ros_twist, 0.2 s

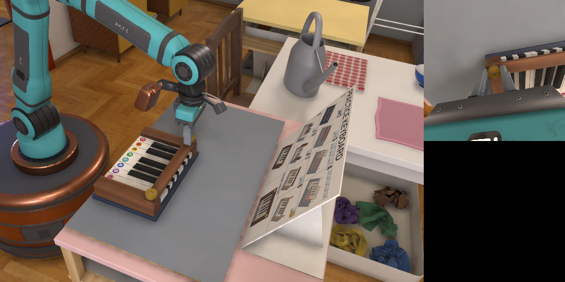R 774 -33 88, 0 0 -100, 18 -98 0, 27. Camera 1153 -713 731, -32 70 -64, 88 47 8

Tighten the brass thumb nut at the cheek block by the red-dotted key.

twist: {linear: {x: 0.000, y: 0.000, z: 0.000}, angular: {x: 0.00, y: 0.00, z: 0.00}}
gripper: {position: 0.037}
